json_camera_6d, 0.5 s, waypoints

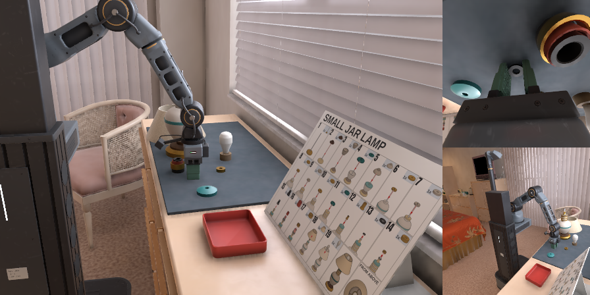R -87 80 1222, -1 94 33, -10 -33 94, 24. Base. Camera 498, 0 -94 -33
{"arm": {"position": [-0.087, 0.080, 1.222], "rotation": [-0.995, 0.027, -0.101, -0.104, -0.328, 0.939], "gripper": 0.024}, "base": [0.000, 0.000, 0.000]}

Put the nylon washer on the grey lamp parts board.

{"arm": {"position": [-0.087, 0.080, 1.221], "rotation": [-0.995, 0.027, -0.101, -0.104, -0.328, 0.939], "gripper": 0.037}, "base": [0.000, 0.000, 0.000]}
